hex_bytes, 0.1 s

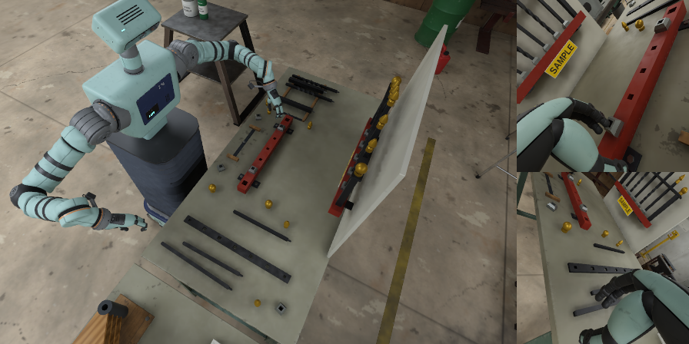R -384 874 335, 0 100 0, 99 0 12, 39, tips 12 13 105, 20 65 106, 6 65 105. L 106 916 932, 2 100 0, -62 1 78, 46, tips 12 -10 105, 20 -68 105, 5 -69 105. Base. Camera 1015, 3 84 54, 100 -4 0

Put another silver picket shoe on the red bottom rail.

80080080080080080084480080080080080080080080080082C89C8247FC80C8F26E2800800800800800800800800800800800800
